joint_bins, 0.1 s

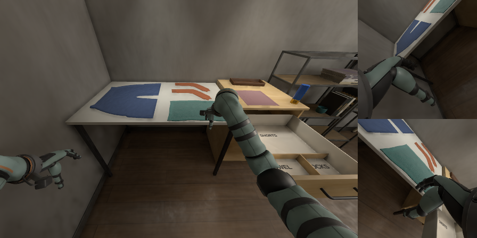R joints 67 28 -10 86 60 -119 69, 679 -203 881, 0 0 -100, 99 -10 0, 61, tips 13 2 104, 18 76 106, 3 77 105. L joints -15 118 19 131 70 -50 89, 474 334 867, 5 0 -100, -100 -4 -5, 81, tips 13 10 103, 18 -89 104, 3 -90 105. Torso joints 138. Base. Head -5 22. Camera 231 -7 1258, 79 -8 -61, -8 -100 2

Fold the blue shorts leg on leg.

128 128 128 128 128 128 128 194 128 128 128 128 128 128 128 128 128 137 114 130 122 131 115 125 255 128 128 128 128 128 128 128 128 128 128 128 128 128 128 128
